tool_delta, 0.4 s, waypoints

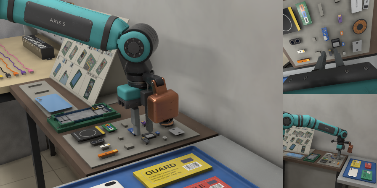R -22 461 1016, -1 100 0, 88 0 48, 26. Camera 504, -2 34 94, 100 6 0

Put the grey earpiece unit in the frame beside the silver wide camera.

R489500509500499500500
